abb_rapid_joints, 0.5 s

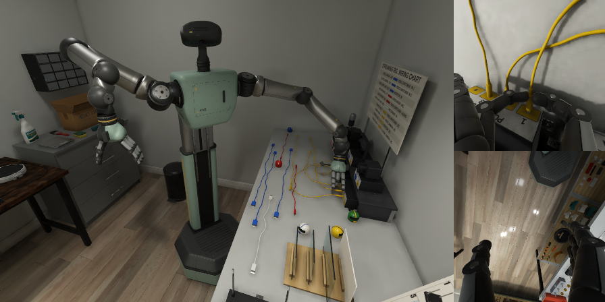R joints 32 130 -26 136 -72 31 56, 269 -469 367, 0 0 -100, 42 91 0, 126, tips 0 -75 145, 23 74 147, 0 74 147, -23 74 147. L joints 67 65 -104 61 -38 26 44, 536 531 13, 26 -32 -91, -59 69 -41, 2, tips 0 12 128, 23 -103 129, 0 -8 130, -23 -104 128. Torso joints 816. Base. Camera 1082 -473 764, -77 44 -46, 51 86 -2
T_ROB_R: MoveAbsJ [31.6,130.2,-26.5,136.1,-71.7,30.8,56.0], vmax, fine, tool0;
T_ROB_R: g_MoveTo 126.1;
T_ROB_R: Set_thumb [0.0,-75.3,145.1];
T_ROB_R: Set_index [23.0,73.7,146.7];
T_ROB_R: Set_middle [0.0,73.7,146.7];
T_ROB_R: Set_ring [-23.0,73.7,146.7];
T_ROB_L: MoveAbsJ [67.3,65.4,-104.3,60.9,-38.2,26.4,44.5], vmax, fine, tool0;
T_ROB_L: g_MoveTo 2.3;
T_ROB_L: Set_thumb [0.0,12.2,127.6];
T_ROB_L: Set_index [23.0,-103.0,128.8];
T_ROB_L: Set_middle [0.0,-7.8,130.1];
T_ROB_L: Set_ring [-23.0,-104.2,127.6];
Set_torso [815.7];
Set_base [0.0,0.0,0.0];

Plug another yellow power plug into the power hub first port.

T_ROB_R: MoveAbsJ [31.1,130.0,-25.9,135.9,-71.7,30.8,56.2], vmax, fine, tool0;
T_ROB_R: Set_middle [0.0,73.6,146.8];
T_ROB_R: Set_ring [-23.0,73.6,146.8];
T_ROB_L: MoveAbsJ [67.4,62.9,-104.9,55.4,-38.7,29.1,43.4], vmax, fine, tool0;
T_ROB_L: g_MoveTo 0.0;
T_ROB_L: Set_thumb [0.0,-6.9,113.3];
T_ROB_L: Set_index [23.0,-103.8,128.0];
T_ROB_L: Set_middle [0.0,24.2,100.1];
T_ROB_L: Set_ring [-23.0,-104.1,127.8];
Set_base [0.1,-0.1,0.0];
